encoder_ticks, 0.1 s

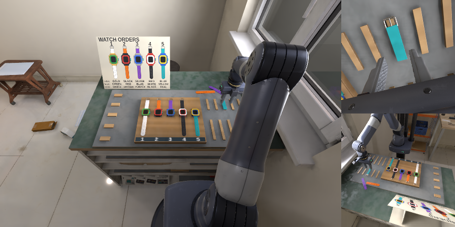R joints 17 48 69 0 63 -17, 573 -151 923, 0 1 -100, 0 -100 -1, 38. Torso joints 503. Base. Head 0 52. Camera 16 153 1522, 62 0 -79, 0 -100 0
2236,2590,2837,2053,2766,1859,38,503,0,0,2048,2049,2639

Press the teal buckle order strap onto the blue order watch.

2236,2612,2852,2046,2729,1862,36,503,0,0,2048,2048,2639
